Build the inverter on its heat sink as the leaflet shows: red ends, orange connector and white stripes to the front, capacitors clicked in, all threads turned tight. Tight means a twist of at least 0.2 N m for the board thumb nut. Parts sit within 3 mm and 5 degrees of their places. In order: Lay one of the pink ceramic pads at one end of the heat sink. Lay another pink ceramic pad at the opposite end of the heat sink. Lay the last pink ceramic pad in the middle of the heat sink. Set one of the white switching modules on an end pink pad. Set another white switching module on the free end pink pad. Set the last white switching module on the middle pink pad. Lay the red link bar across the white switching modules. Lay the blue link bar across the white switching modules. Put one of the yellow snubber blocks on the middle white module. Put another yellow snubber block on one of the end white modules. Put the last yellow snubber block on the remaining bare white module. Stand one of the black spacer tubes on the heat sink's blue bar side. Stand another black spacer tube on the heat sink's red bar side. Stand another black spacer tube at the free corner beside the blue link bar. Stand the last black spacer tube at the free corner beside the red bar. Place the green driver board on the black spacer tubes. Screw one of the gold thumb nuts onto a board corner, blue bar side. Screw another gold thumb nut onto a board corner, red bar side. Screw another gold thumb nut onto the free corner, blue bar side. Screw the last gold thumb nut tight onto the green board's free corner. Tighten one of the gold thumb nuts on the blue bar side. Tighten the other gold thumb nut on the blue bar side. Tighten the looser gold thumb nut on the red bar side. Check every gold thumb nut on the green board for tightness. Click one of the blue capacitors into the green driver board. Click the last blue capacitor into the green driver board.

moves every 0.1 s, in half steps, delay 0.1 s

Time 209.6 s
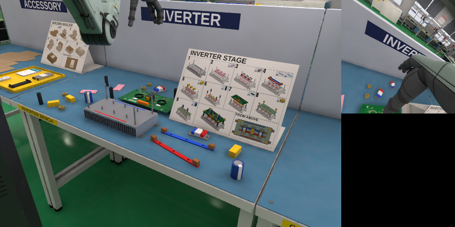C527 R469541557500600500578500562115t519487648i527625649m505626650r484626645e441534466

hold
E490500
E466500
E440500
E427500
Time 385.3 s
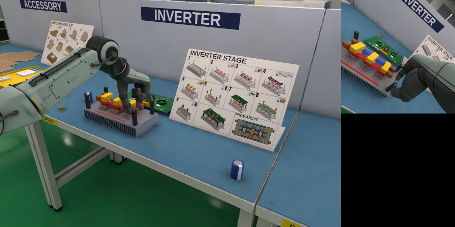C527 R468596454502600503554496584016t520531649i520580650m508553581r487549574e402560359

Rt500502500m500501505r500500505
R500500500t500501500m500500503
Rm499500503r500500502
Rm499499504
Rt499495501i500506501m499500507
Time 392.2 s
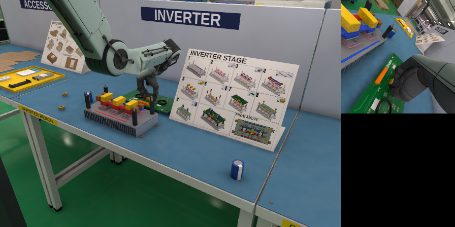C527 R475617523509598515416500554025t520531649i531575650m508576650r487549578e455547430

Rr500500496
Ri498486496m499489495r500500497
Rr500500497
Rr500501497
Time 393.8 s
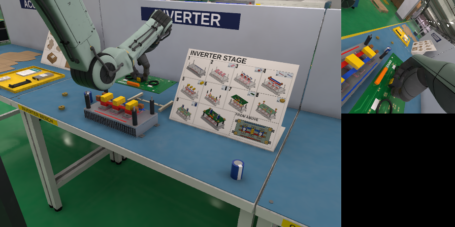C527 R464588507510598516416500554024t520532649i531575650m508575649r487551568e446555414

R438496404
R441502412
R448504421
R460510440
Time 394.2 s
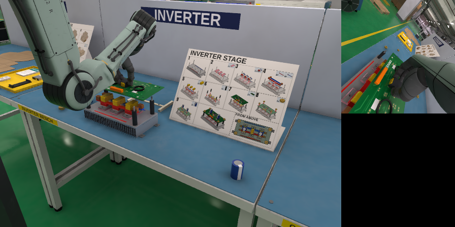C527 R452588487510598516416500554024t520532649i531575650m508575649r487551568e435559396

R474514459
R487508480
Ri497485495m500490496r500501499
R500500500
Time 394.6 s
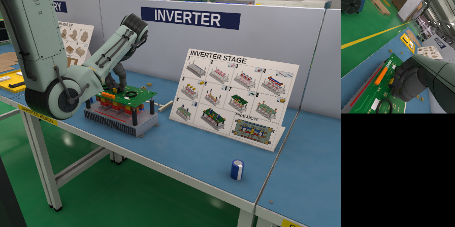C527 R448590482509598515416500554024t520532649i531575650m508575649r487551568e431560390

hold
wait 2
R499498498
hold
R499500498
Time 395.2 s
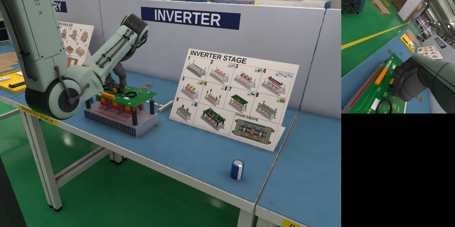C527 R448590482509598515416500554024t520532649i530575650m508575649r487552567e431560390

hold
hold
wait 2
R500498500498502501500
R501498502497502502500
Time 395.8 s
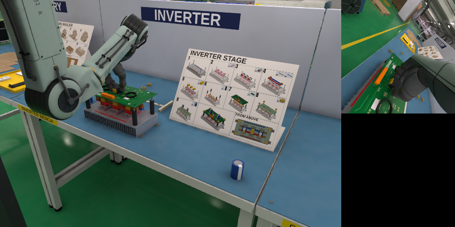C527 R448590481509598515416499554024t520532649i530575650m508575649r487552567e431560390

R501498502497500502500
R500500500
R500504500498500501500
R500508500
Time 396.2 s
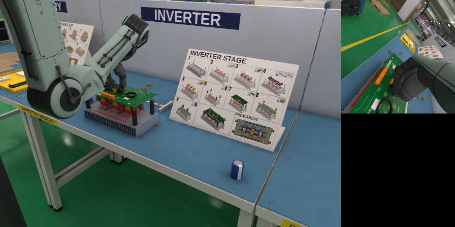C527 R448590482508599513416499555024t520532649i530575650m508575649r487552567e432560391

R500510500
R500508500
R499508498
R499510498
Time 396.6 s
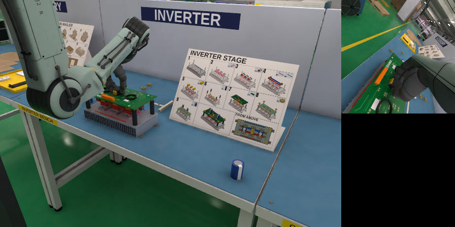C527 R448593482507599513416499555024t520532649i530575650m508575649r487552567e431560390

R500510500
R500508500
R500508500
R500506500
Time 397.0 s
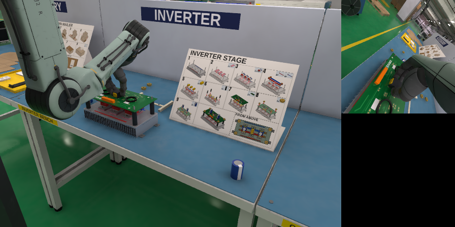C527 R448595482507599513416499555024t520532649i530575650m508575649r487552567e431560390

hold
hold
R499502498t502514497i499492498m500495499
Rt501500500i500499500m500499500
Rt500499500i500501500m500501500
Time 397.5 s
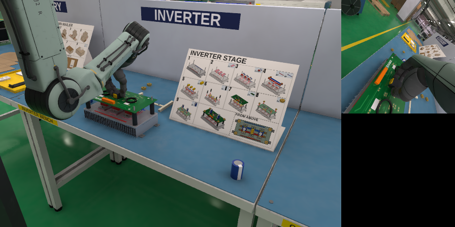C527 R448596482507599513416499555025t519531649i530575650m509576650r487552567e431560389

R500502500
Rt500500499i500501500m500501500
R500498500i500501500m500501500
R500486500t500496500i500505500m500506500r500500501
R500472500t500493500i500510499m500509500r500498506
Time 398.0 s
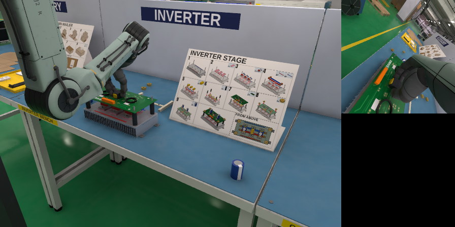C527 R448595482507599512416499555031t519528648i531578651m509579650r487552567e431560390

R500466500
R500470500t500498500i500505500r500499506
R501482502t500502500r500499506
R501494502r500499506
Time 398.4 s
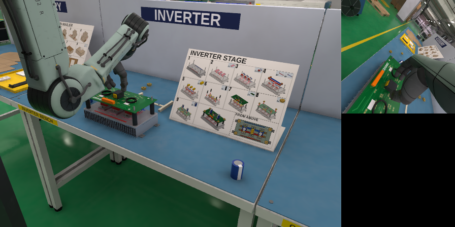C527 R448589482508599513416499555044t519524649i531587650m509586650r487550575e432560391

Rr500499504
hold
hold
Rt500496501i499506501m499496497
Rt500485502i497518502m498480484
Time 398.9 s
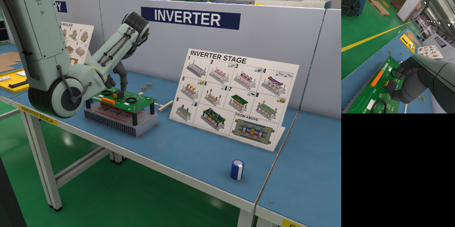C527 R448588482507599513416499555043t519524649i530588651m508585649r487549579e432560391

Rt500472501i493530500m498469464
Rt500469498i491529497m500473454
Rt500478497i492518496m501488463
Rm501497481
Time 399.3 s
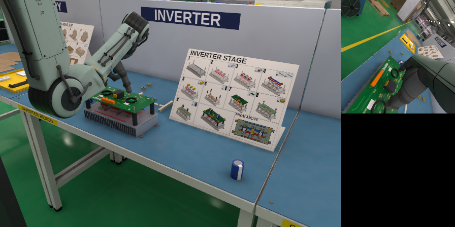C527 R448588482507599513416499555077t519491649i521623649m507552599r487549579e432560391

Rt500496499i499502499m501499493
Ri500501500m500501495
R497500500t500501500i500494501
R476496508500502500500t500504501i500490502m500501498
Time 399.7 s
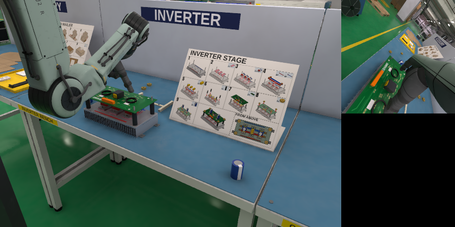C527 R448589482507599513416499555081t519488648i520623649m508553590r487549579e432560391

R450490517498504501500t500507501i500488501
R423490528497506502500t500509501i500489500
R404494535496506505500t500511500i500490500
R393496540498506507500t500511500i500490500
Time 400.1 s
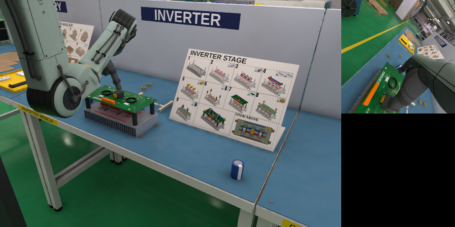C527 R432587487506599510419500558062t519498649i520607650m508553590r487549579e431560392

R388498541496508508500t500511500i500490500
R387500540496508508500t500510500i500489500
R387502540498508507500t500511500i500490500
R389512538498508507500t500510500i500490500
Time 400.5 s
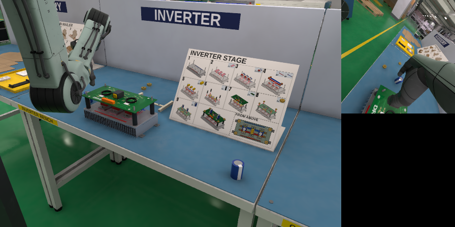C527 R407587496503600506422499563042t519512649i520594650m508553590r487549579e430559397

R392524539499508508500t500510500i500495500
R400544537499506508500t500510500i500495500
R411564532498506507500t500500499
R435578524499506506500t501507499i501488498m500500498r500500498
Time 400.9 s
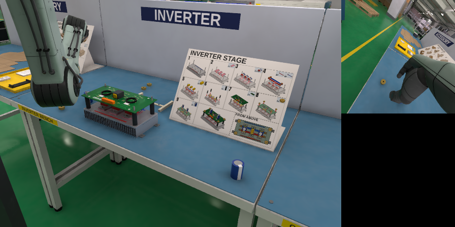C527 R384596504499600502426497567028t519523649i520587650m508553590r487549579e427559403

R461586514t500501500i500499500m500500501r500500501
R482578506t500503500m500500501r500500501
R493560500t500504500i500498500m500500501r500500501
R500534500t501513498i502487497m500500496r500500497
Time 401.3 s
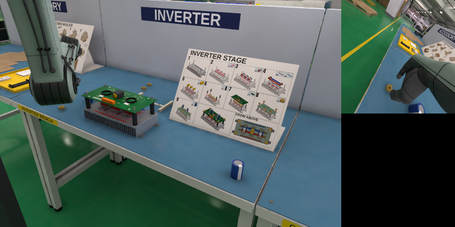C527 R378613506498600502427497568023t520526648i520584650m508552590r487549580e426558404

R503512500t499501500i499502500m500500499r500499500
Rt499497501m500500501r500500501
hold
R500502500t500500501i500500501
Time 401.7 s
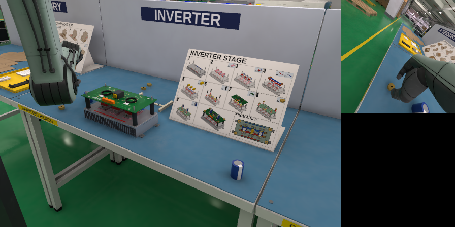C527 R379614506497600503427496568022t519528649i520585650m508552589r487548580e426558403

R500516500t500505500i500496500
R500534500t500507500i500494500
R500536500t500506500i501494500
R502528499t500505500i501495500
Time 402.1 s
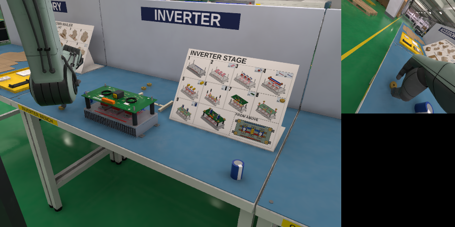C527 R379620506497600503427496568013t519534649i520580650m508552589r487548580e426558404

R502516499t500504500i501494500
Rt500505500i500494500
Rt500502499i500497499
Rt501507498i501494498m500500498r500500498
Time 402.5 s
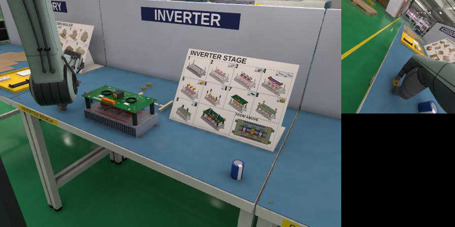C527 R379622506497600503427496568009t519536649i521576651m508552589r487548580e426558404

Rt501511497i501490497m500500496r500500496
Rt501512497i501490497
Rt502512497i502489497m500500496r500500496
Rt502512497m500500496r500500497
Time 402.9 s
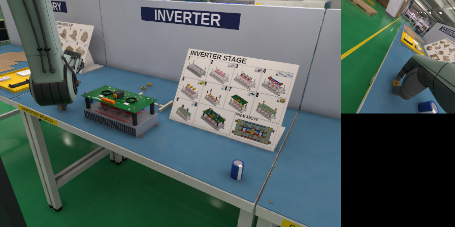C527 R379622506497600503427496568008t519537649i521575650m508553585r487549575e426558404

Rm500500496r500500497
Ri501489497m500500496r500501497
R500496500
R503474500498502501500m500500496r500501497
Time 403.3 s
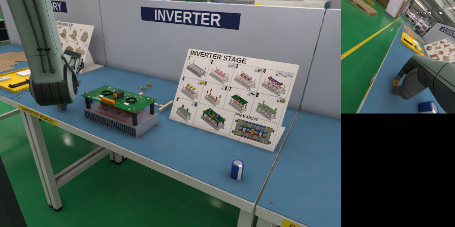C527 R379622506497600503427496568008t519537649i521575650m508553580r487549571e426558403

R511450502498506501500
R540434503500518500500m500501497r500501497
R572430503500532500500
R594434505500542500500
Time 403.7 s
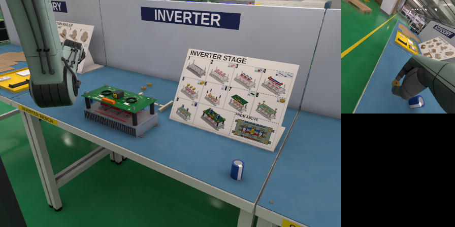C527 R387608506497600503437495578008t519537649i521575650m508554576r487551568e427559400

R606442508500546500500r500501499
R609446508499548498500
R609448508499548498500
R603450508499546498500
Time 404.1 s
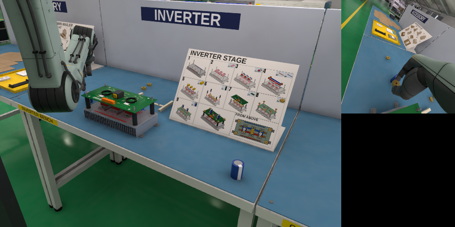C527 R411596508498600504468495595008t519537649i521575650m508554576r487551567e429560395

R595454506499542498500
R576468505500534497500
R558482507500526497500
R532494503499516498500
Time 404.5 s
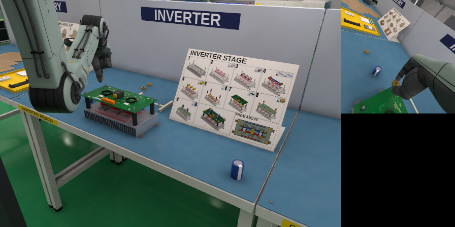C527 R428589509499600505494495600008t519537649i521575650m508554576r487551567e430560395

hold
hold
R500498500500500497500
hold
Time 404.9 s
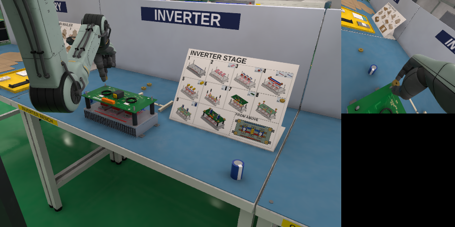C527 R430588509500600504497496600008t519537649i521575650m508554576r487551567e430560395

R500500500
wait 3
R499500498
R499502498500500503500
R499504498
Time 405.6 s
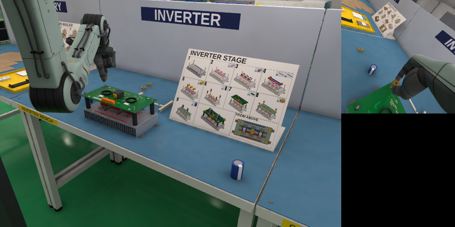C527 R429589509499600504497496600008t519537649i521575650m508554576r487551567e430560395

R500508500
R500510500
R502510499
R502510499
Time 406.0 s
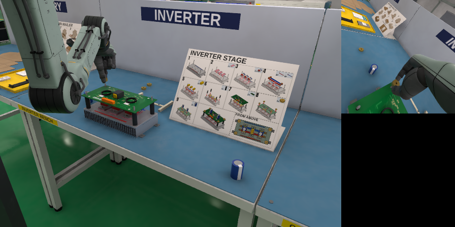C527 R429591509499600504497496600008t519537649i521575650m508554576r487551567e430560394

R500510500
R500510500
R500510500
R500510500
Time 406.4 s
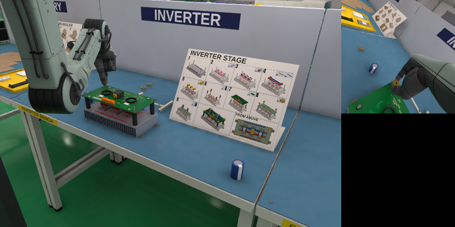C527 R429593509499600504497496600008t519537649i521575650m508554576r487551567e430560394

R500510500
R500510500
R500508500
hold
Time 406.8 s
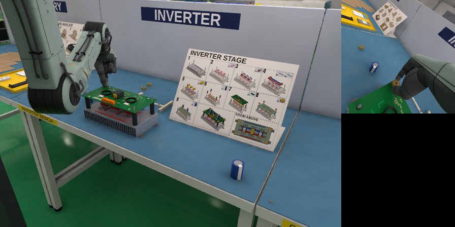C527 R429595509499600504497496600008t519537649i521575650m508554576r487551567e430560393

hold
R499502498t501507498i501494498
R499502498500500497500t500501500i500499500
Rt500499500i500501500
R500502500500500500500t500499500
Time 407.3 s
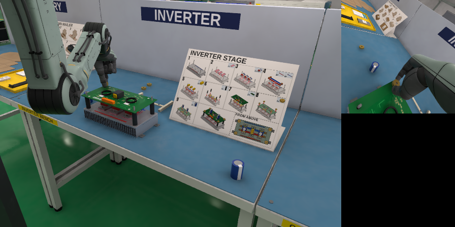C527 R429595509500600504497496600009t519537649i521577650m508554576r487551567e430560393

Rt500499500
R500502500t500498500i500501500
Rt500495500i499504500
R501500502t501492500i499507500m500500502r500498505
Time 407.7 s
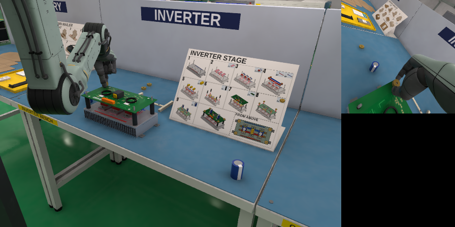C527 R429596509500600504497496600012t519535649i521578650m508554576r487551567e430560393

R500498510t501494500m500499509r500499506
R497498520i500502500m500499510r500499506
R484500525m500498506r500499507
R474500525m500499504
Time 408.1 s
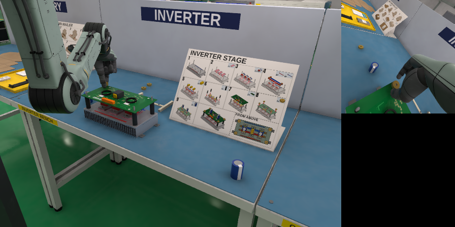C527 R429596512500600504497496600023t519527649i520585650m508552585r487550574e430559396

R478498531t501504500m500500503r500499504
R493498538t501508499
R514498539t500510499m500501502
R533500528t497510498r500500501
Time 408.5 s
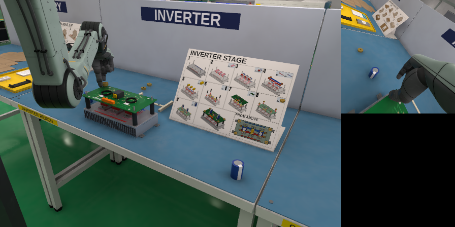C527 R425596518500600504497496600024t524524649i520584650m508552588r487548579e430559403

R543500508t494507499
R541500484t492501499
R526500468t493497500
R507502460t496494501
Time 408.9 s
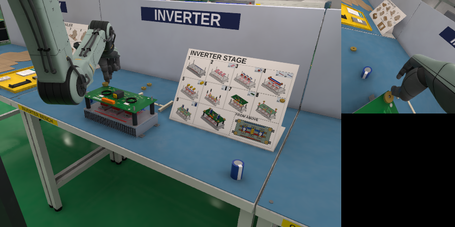C527 R433595519499600504497496600014t519535647i520584650m508552589r487548580e431559401

R485500464t499494501
R469500476t501494501
R462500496t504495501
R464500515t507498501
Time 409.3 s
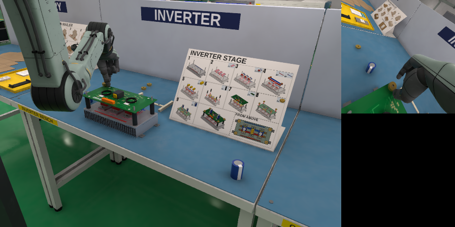C527 R430595512500600504497496600022t513527648i520584650m508552589r487548580e430559396

R474500532t508502501
R491500542t506506500
R514498539t503509499
R533498528t499510499
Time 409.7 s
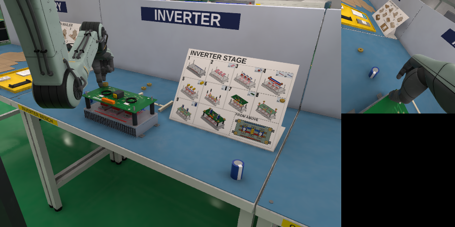C527 R425596518500600504497496600027t524522650i520584650m508552589r487548580e430559402

R542498509t495509499
R543500488t491504499
R529502468t491498500
R509502458t493493501
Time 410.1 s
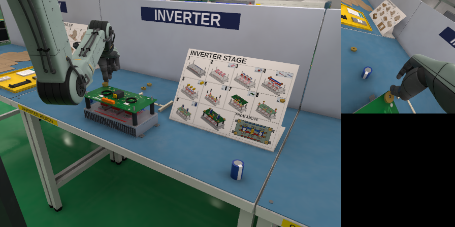C527 R433595519499600504497496600011t522538647i520584650m508552589r487548580e431559401

R485502464t496490502
R469502476t499489502
R461502494t503491501
R462500513t506496501
